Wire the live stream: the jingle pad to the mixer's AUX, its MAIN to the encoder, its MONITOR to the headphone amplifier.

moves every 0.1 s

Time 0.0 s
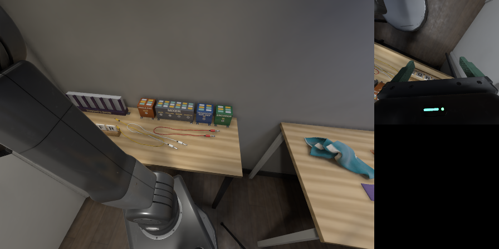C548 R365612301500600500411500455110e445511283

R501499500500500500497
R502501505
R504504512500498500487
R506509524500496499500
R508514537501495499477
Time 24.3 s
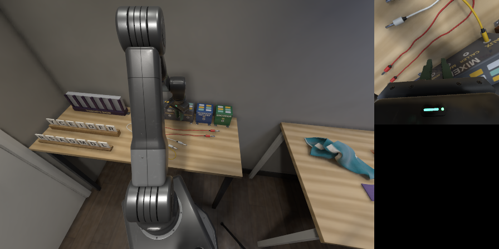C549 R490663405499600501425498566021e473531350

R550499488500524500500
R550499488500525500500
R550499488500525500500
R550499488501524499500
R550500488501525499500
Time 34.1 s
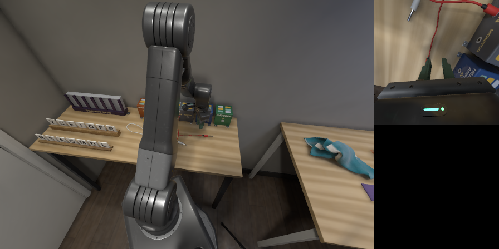C549 R519663391500600500476500597025e491529345

R529502481500526500500
R520502486500517500500
R511501492500509499500
R504500497500504499500
R500500499
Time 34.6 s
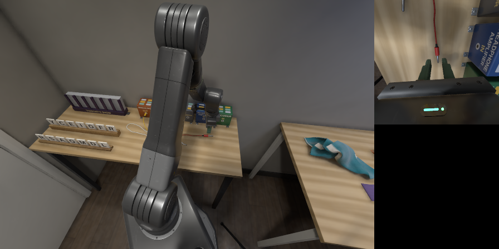C549 R529665385500600500505500600025e497529344

hold
hold
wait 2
R500500500
hold
hold
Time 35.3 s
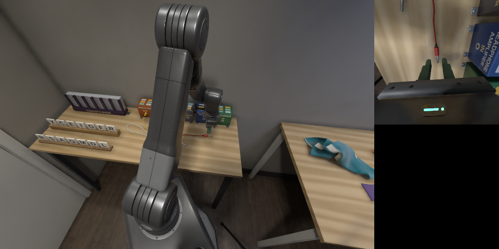C549 R529665385500600500505500600025e497529344

hold
R497506500
R495515500
R494526501500499500500
R494531501
R495527500
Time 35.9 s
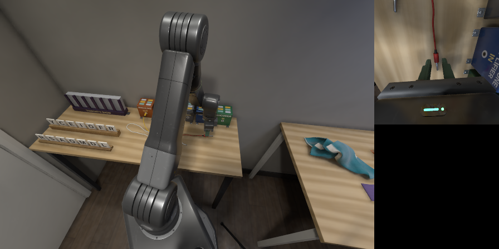C549 R527675386500600500504500600025e498535351

R498517499
R499508499
R500502499
hold
R500499499500500500475
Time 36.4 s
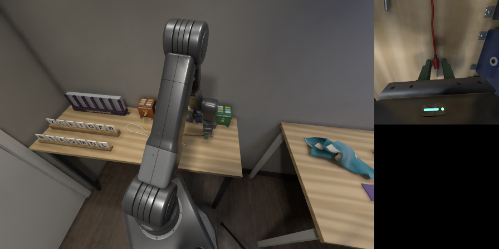C549 R526680386500600500504500600025e499538354

hold
hold
hold
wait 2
R501493499500498500500
R503485500500495500500
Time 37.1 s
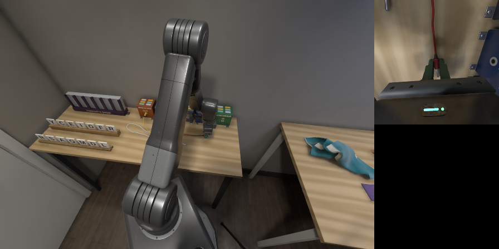C549 R527679386500600500503500600012e499538354

R506474501500490500500
R510467503500485500500
R513471504500478500500
R515480505500473500500
R516488505500471500500
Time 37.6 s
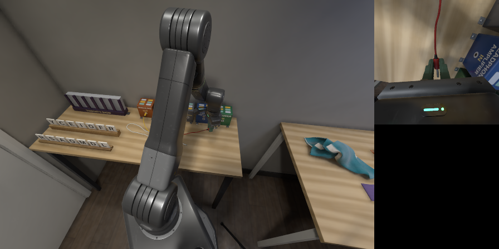C549 R532666388500600500471500596012e499531346

R516493505500471500500
R516497504500471500500
R516499504500471500500
R516500505500471500500
R516500504500471499500
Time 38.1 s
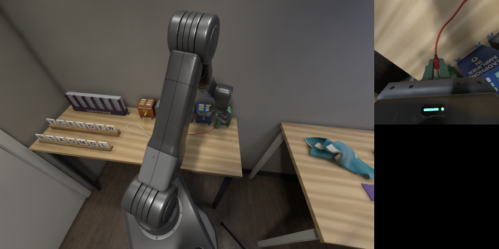C549 R541664391500600500426500567012e504533347

R515501504500470499500
R515502505500470500500
R516506505500471500500
R516511505501474500500
R510514504501482500500
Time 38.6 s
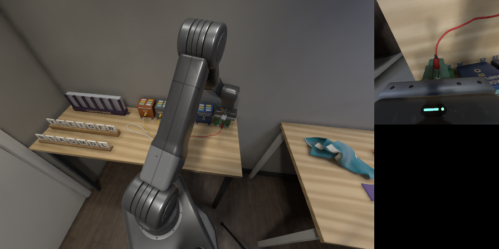C549 R550667394500600500402500520012e509538350

R505513502500491500500
R501507501
hold
hold
hold
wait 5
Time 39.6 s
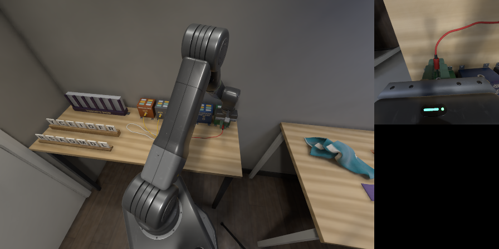C549 R551671395500600500401500513012e511541352

R500500502
R500500505
R500499508
R500499509
R501499511
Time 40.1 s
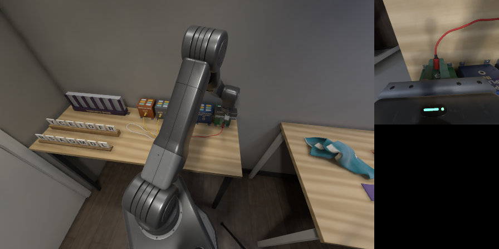C549 R551671399500600500401500513012e511542353

R501499512
R501499513
R502500515
R502499515
R502500517
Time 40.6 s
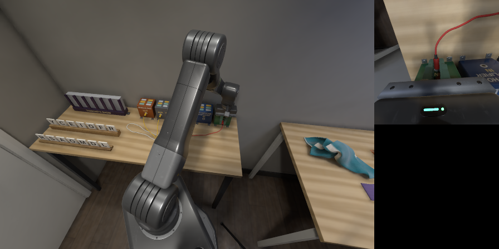C548 R552671405499600498401499512012e511545357

R502500512
hold
hold
R501499505
R500499503
R500499500
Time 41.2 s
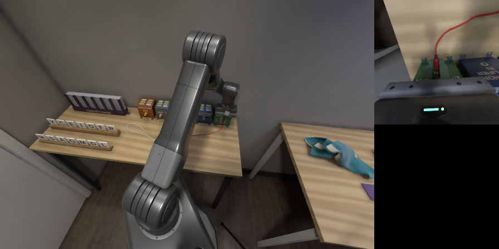C548 R552671405499600498401499512012e511546357

R499499498
R499499498502500499500
hold
hold
R499499498501500500513
